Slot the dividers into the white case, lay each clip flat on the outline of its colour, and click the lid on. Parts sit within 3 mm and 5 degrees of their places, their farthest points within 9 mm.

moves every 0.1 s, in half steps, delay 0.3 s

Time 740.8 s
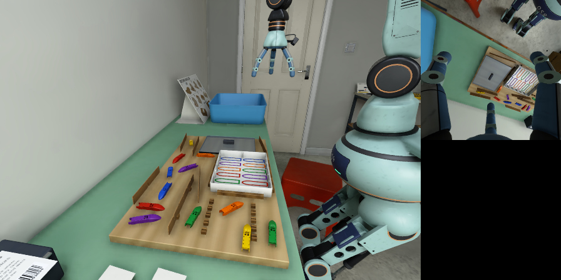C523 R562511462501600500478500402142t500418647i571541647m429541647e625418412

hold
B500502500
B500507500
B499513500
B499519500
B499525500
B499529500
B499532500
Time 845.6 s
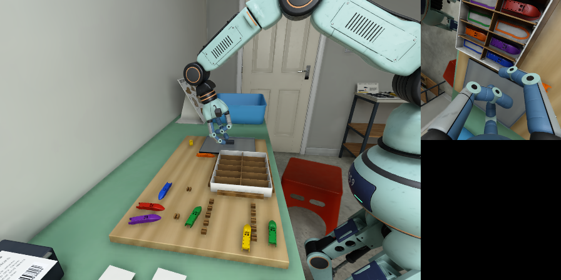C523 R512564423540591493417539540035t500527606i521512646m479512647e555461400

R422508560521566526500
R423518558519566525500
R431532553512564525500
R439546547509560524500
R454550535507542517500
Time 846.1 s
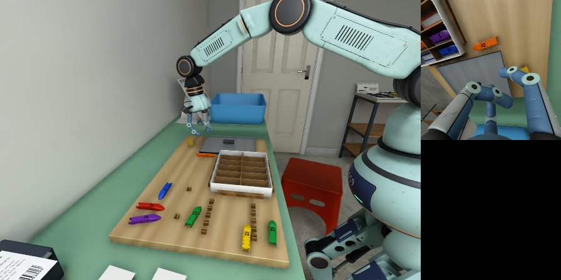C523 R488565441514599498458508590035t500527606i521512646m479512647e552473407

R472546520503520510500
R487526508
R497510503
hold
hold
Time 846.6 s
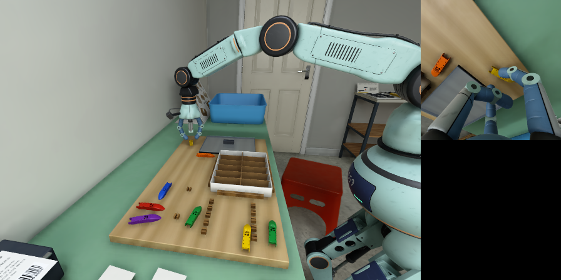C523 R477576449501600500488500599035t500527606i521512646m479512647e549485412

R500512500
R500524500502498501500
R500526500
R500520500
R500510500
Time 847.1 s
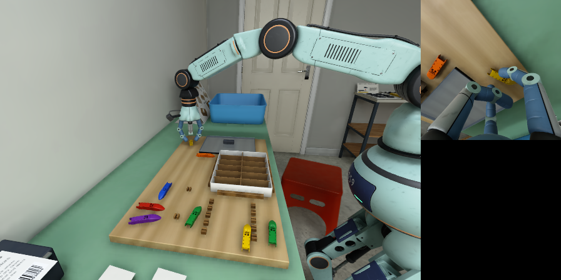C523 R477578449501600500487500599035t500527606i521512646m479512647e549486412

hold
hold
Ri496498501m504498501
hold
Ri496498501m504498501
Ri496497501m504498501
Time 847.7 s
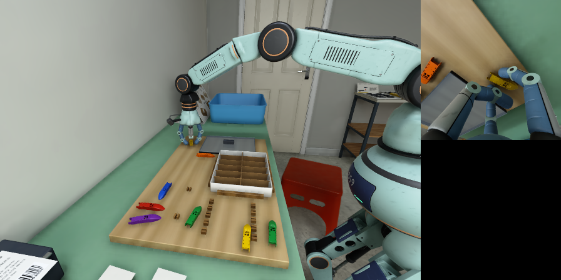C523 R477581449501600501487499599035t500527606i521512646m479512647e548487412

Ri496497501m504498501
Ri496497500m504497500
Ri495497500m505497500
Ri494497499m506496498
Ri495498500m506497499
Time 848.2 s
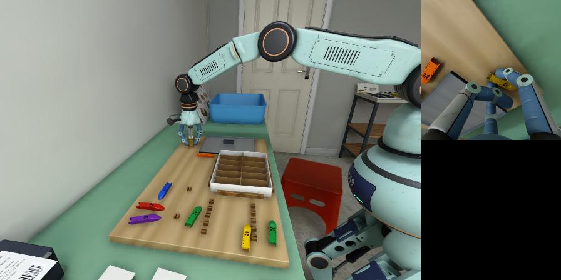C523 R477581449501600501487499599027t500527606i516509648m484509649e548487412

Ri494499499m507497498
Ri493499498m507498498
hold
R498498499m507499498
R500480500
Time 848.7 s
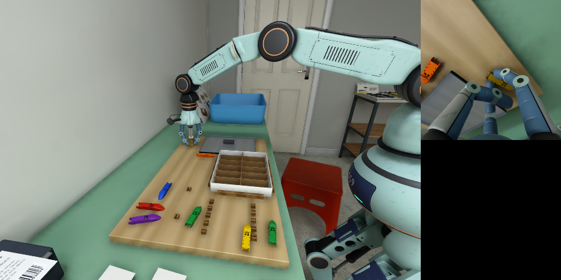C523 R477581449501600501487499599023t500527606i514506649m486506649e548487412

R501456498500498500500
R506430489499488496500
R511416474497478490500
R521426450494468485500
R531442428493458483500
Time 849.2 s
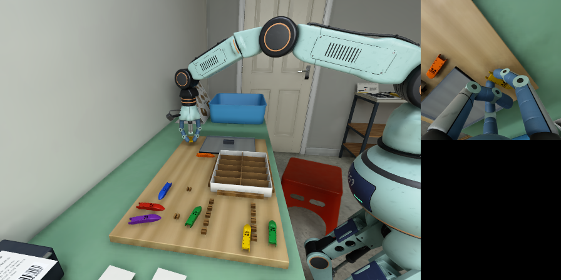C523 R477574448501600501485499599023t500527606i513506649m486506650e549484411

R540464414491454482500
R543484407491456482500
R543498405489456482500
R544500403488454481500
R544500403485456482500
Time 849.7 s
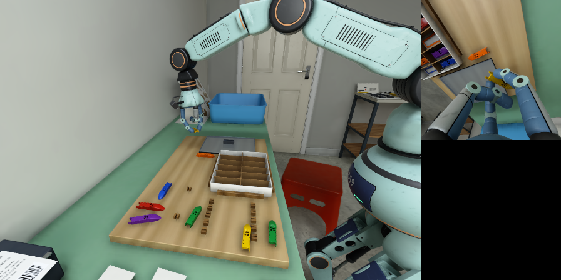C523 R486558429516599498449510586023t500527606i513506649m486506650e552467401

R545502401483456482500
R543502405482458483500
R543502405481460483500
R543502405480460485500
R543504405478460484500
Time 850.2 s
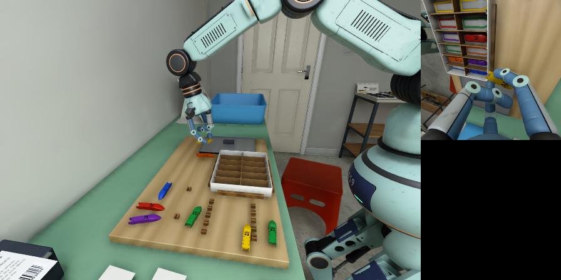C523 R498559405532595496424528559023t500527606i513506649m486506650e553461391

R542510409479464487500
R537516416482472490500
R529520434487484494500
R519522456495494496500
R511514480
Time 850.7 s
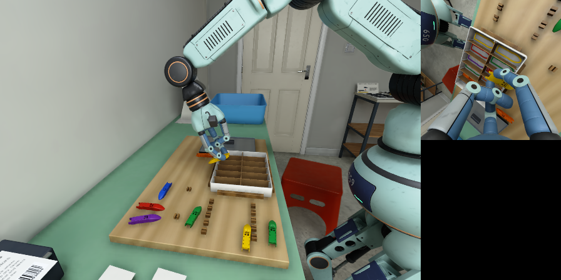C523 R511560377547588493414547519023t500527606i513506649m486506650e553458378

hold
R500500500
hold
R500502500
R500514500497498501500
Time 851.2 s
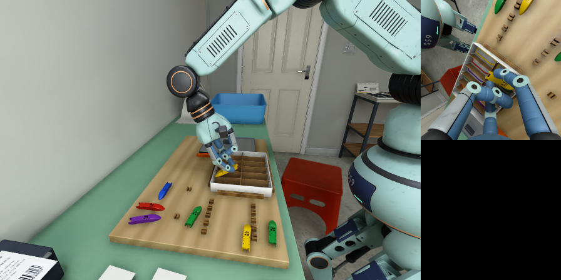C523 R514563371549587492414549516023t500527606i513506649m486506650e553458376

R500526500497496501500
R498532499497496501500
R498532499
R500526500
R502520501
hold
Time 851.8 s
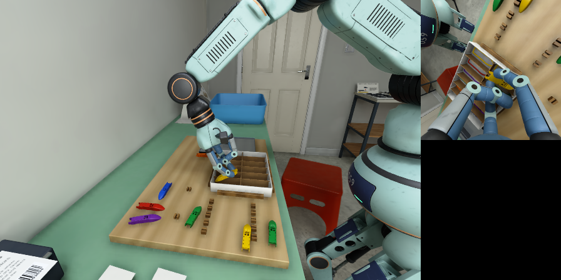C523 R513568371548587492414549513022t500527606i513506649m486506650e551461376

R500502500
hold
hold
Ri504502500m495503500
Rm496502500
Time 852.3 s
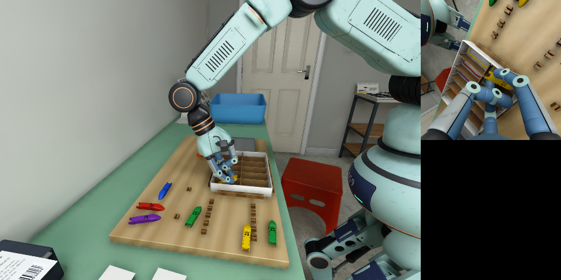C523 R513572371548587492414549513023t500527606i513506649m486506650e550463376

Ri504502500m496502500
Ri504503500m496503500
Ri504503499m496503499
Ri504503499m496503499
Ri504503499m497503499
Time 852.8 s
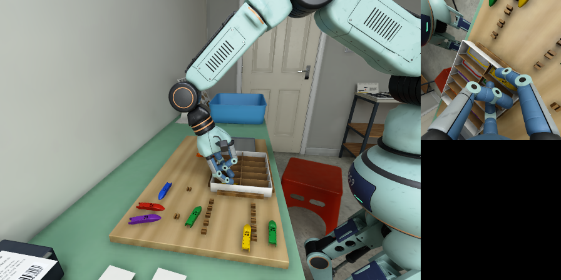C523 R513572371548587492414549513028t500527606i517508649m482508650e550463376

Ri502502499m499502499
Rm500501499
hold
Rm500500499
hold
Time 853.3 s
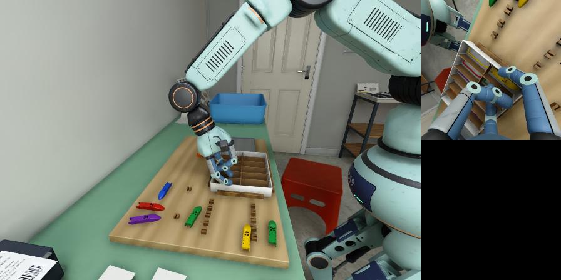C523 R513572371548587492414549513035t500527606i521512647m479512648e550463376

R500496500i500500499
R499478496
R500460487504506501500
R504460463515526505500
R504472440526546511500
R504484427529558514500
R504492425528564516500
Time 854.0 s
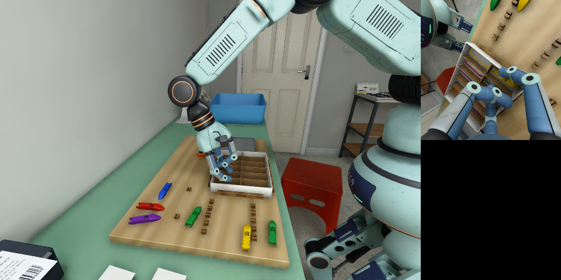C523 R513568370547588492414548515035t500527606i521512646m479512647e552460375

R506496426528568516500
R506498426526570517500
R506500426523570519500
R505504430519568519500
R503510429514570520500
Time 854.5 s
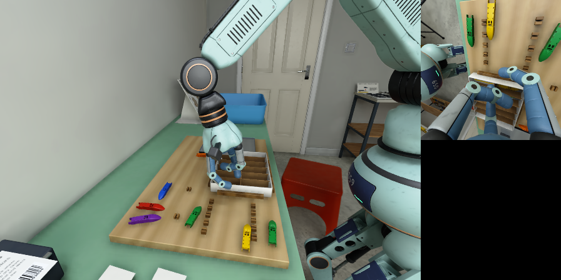C523 R514564352532595495431526568035t500527606i521512646m479512647e560450366

R505516430512572519500
R506528434511572518500
R504538438508568520500
R503542454504546514500
R503538472502522507500
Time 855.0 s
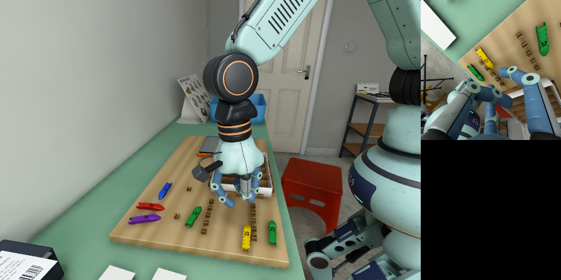C523 R515566332511599498486503599035t500527606i521512646m479512647e566445357

R502524488501510503500
R499508497
hold
R500500500
R500502500
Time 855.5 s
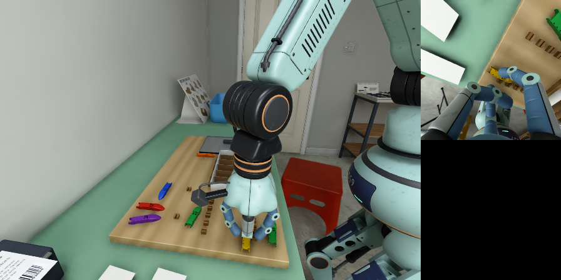C523 R515576321501600501522499597035t500527606i521512646m479512647e565448349

R500512500
R499524502499498502500
R499526502
R500520500
hold
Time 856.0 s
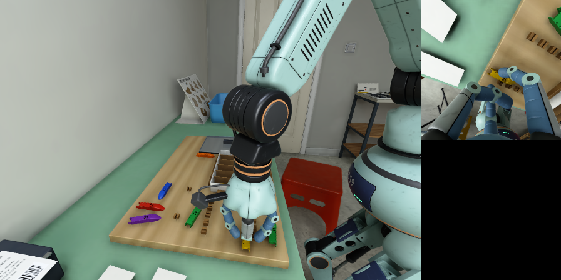C523 R515578321500600501522499598035t500527606i521512646m479512647e564450349

R500502500
hold
hold
Ri496498501m504498501
hold
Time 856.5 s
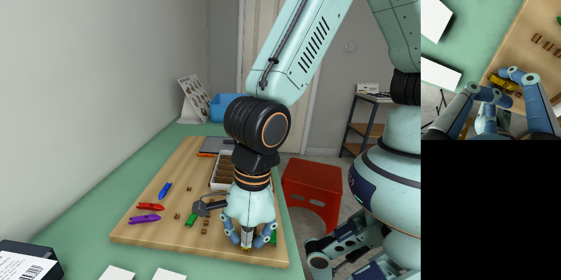C523 R515581322500600500522500598035t500527606i521512646m479512647e562451348

Ri496498501m504498501
Ri496498501m504498501
Ri496498500m504498500
Ri496498500m504498500
Ri496498500m505497499
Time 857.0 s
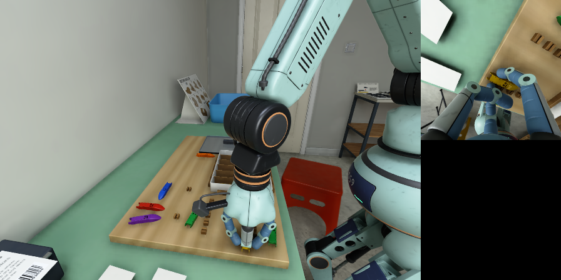C523 R515581322500600500522500598030t500527606i518510648m482510648e562451348

Ri495498500m505497499
hold
Ri495498500m505498500
Ri495498500
Ri494499499m507499499
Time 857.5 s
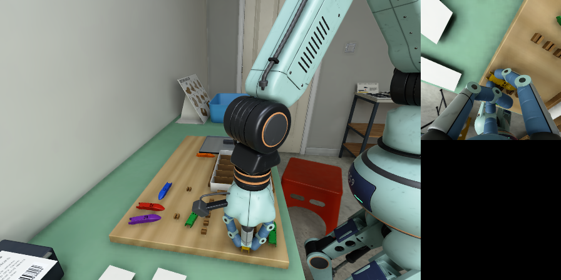C523 R515581322500600500522500598024t500527606i514508649m486507649e563451348

R500498500
R500480500
R499456502499494497500
R503434510497474490500
R507424522495450484500
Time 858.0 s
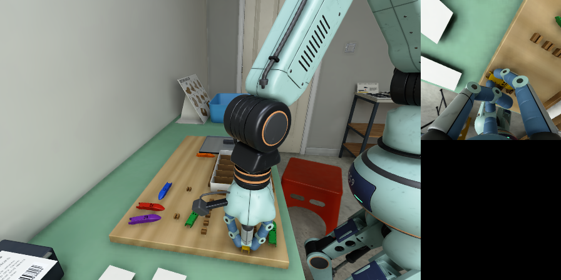C523 R515579322500600500522500598023t500527606i514507650m486507650e563450349

R512430538492436480500
R518444553490430480500
R524464565486430480500
R528480573482430479500
R529492576479430480500
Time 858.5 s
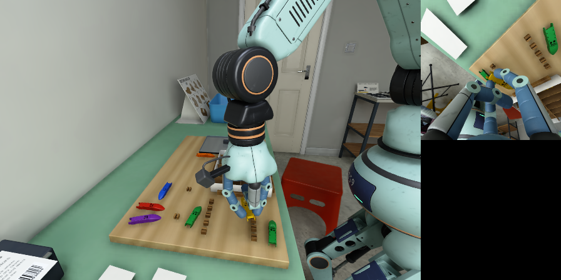C523 R518563328512599498484504599023t500527606i514507650m486507650e568443354

R529498576479430482500
R528502577475430481500
R528506577472432482500
R529512576470434483500
R530516574470440483500
